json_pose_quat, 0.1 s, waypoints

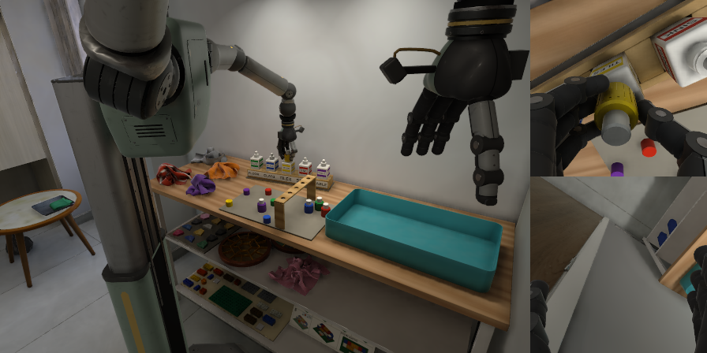R 515 -383 512, 0 0 -100, 0 100 0, 126, tips 0 -75 145, 23 74 147, 0 74 147, -23 74 147. L 377 677 133, 0 -1 -100, 51 -86 0, 32, tips 0 23 145, 23 -17 146, 0 -26 148, -23 -18 146. Base. Camera 289 -753 670, -2 91 -41, 100 0 -5
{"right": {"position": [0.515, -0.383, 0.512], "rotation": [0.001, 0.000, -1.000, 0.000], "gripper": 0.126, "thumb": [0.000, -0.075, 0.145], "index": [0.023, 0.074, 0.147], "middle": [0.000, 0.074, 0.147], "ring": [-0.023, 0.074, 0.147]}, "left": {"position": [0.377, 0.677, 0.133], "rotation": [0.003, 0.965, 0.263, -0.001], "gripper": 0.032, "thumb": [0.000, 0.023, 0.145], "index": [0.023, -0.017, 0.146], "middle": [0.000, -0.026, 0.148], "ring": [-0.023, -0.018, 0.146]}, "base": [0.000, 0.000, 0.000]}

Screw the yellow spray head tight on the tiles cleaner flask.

{"right": {"position": [0.515, -0.383, 0.511], "rotation": [0.000, 0.000, -1.000, 0.000]}, "left": {"rotation": [0.003, 0.965, 0.261, 0.000], "gripper": 0.041, "thumb": [0.000, 0.029, 0.145], "index": [0.023, -0.024, 0.146], "middle": [0.000, -0.031, 0.147], "ring": [-0.023, -0.025, 0.146]}, "base": [0.000, 0.000, -0.001]}
